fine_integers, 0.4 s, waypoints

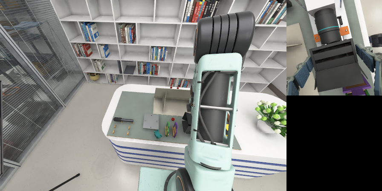R 428 -161 139, 1 -26 -97, -100 -1 0, 104. Base. Camera 0 144 787, 69 7 -72, 11 -99 0
42767,-16071,13905,20932,-20757,2770,10441,0,0,0

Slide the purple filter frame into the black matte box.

42697,-15801,18603,20981,-20806,2686,10439,-4,-13,0
